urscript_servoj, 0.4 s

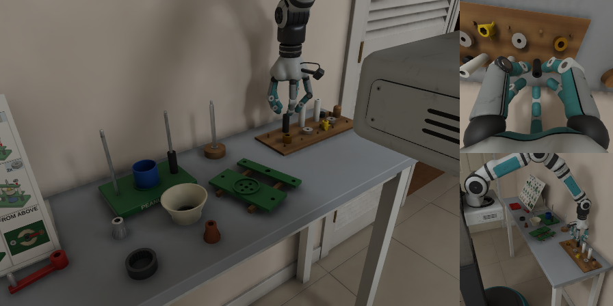R joints 15 58 85 0 37 -57, 640 -154 936, 0 0 -100, 74 67 0, 40, tips 0 -28 146, 27 -9 146, 16 23 146, -17 23 147, -26 -9 146. Torso joints 863. Base. Camera -6 458 1288, 74 -46 -49, -55 -83 -4
servoj([0.2624, 1.0098, 1.4750, 0.0070, 0.6535, -1.0025])
rq_move(190)
set_thumb([0.000, -0.028, 0.146])
set_index([0.027, -0.009, 0.146])
set_middle([0.016, 0.023, 0.146])
set_ring([-0.017, 0.023, 0.147])
set_little([-0.026, -0.009, 0.146])
set_torso([0.863])
set_base([0.000, 0.000, 0.0000])

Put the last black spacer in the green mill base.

servoj([0.2587, 1.0094, 1.4770, 0.0049, 0.6512, -0.9969])
rq_move(189)
set_middle([0.017, 0.023, 0.147])
set_ring([-0.017, 0.023, 0.146])
set_little([-0.027, -0.008, 0.146])
set_base([0.000, 0.000, 0.0002])
